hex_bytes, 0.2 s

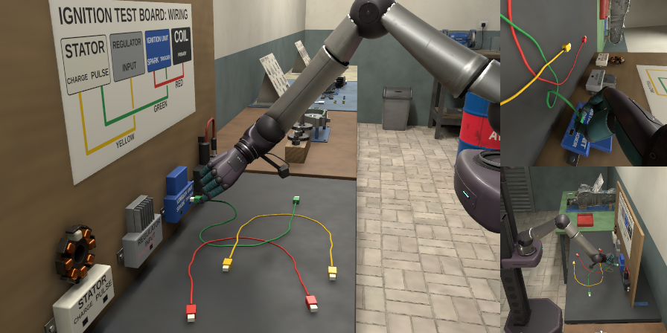R -114 423 1012, -73 67 16, -22 0 -98, 4, tips 18 33 124, 17 59 126, 7 45 63, -10 43 56, -22 41 51. Base. Camera 515, 0 32 95, 100 0 0

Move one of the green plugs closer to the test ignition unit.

8367C08438127E8816FFF800800800800800800800800800800800800800800800800800800
